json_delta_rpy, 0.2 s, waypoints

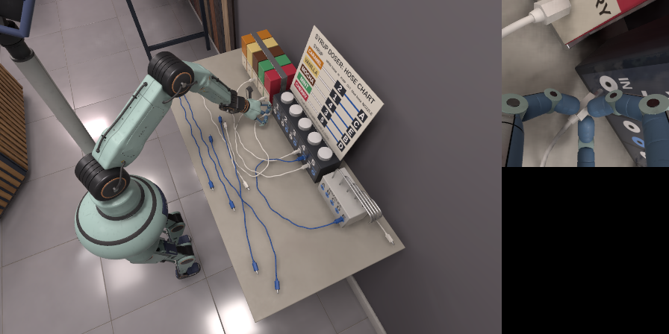R 663 207 46, 72 1 -69, 35 -86 36, 12, tips 0 -15 132, 10 5 131, -13 9 133. Base. Camera 246 -564 1086, 20 45 -87, 91 -40 -1

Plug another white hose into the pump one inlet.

{"arm": {"position": {"x": 9.2, "y": -0.4, "z": 0.2}, "rotation": {"roll": 0.4, "pitch": -1.8, "yaw": -2.0}, "grip": 0.00, "thumb": {"thumb_x": 0.0, "thumb_y": 6.0, "thumb_z": -4.0}, "index": {"index_x": -1.9, "index_y": -1.0, "index_z": -1.0}, "middle": {"middle_x": 6.0, "middle_y": -8.0, "middle_z": -6.0}}, "base": {"forward": -0.3, "left": 0.0, "turn_left": 0.0}}
